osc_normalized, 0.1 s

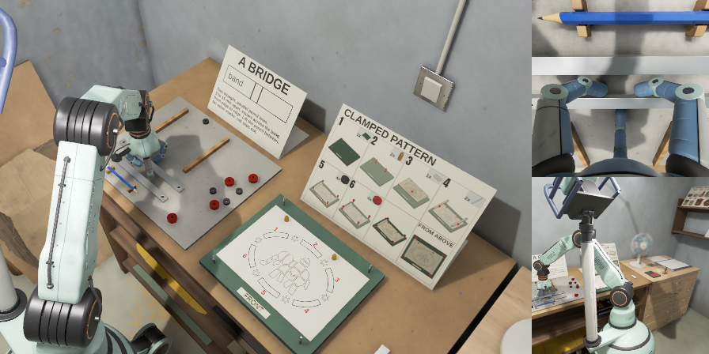R 381 345 8, -1 0 -100, 46 89 0, 41, tips 0 -28 133, 25 14 132, -25 14 132. Base. Camera -50 -574 1147, 44 45 -78, 72 -70 1

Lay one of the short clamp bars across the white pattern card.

[0.000, 0.000, 0.000, 0.000, 0.000, 0.000, 0.50, 0.000, 0.032, -0.004, -0.025, -0.012, 0.001, 0.027, -0.013, -0.001, 0.000, 0.000, 0.000]
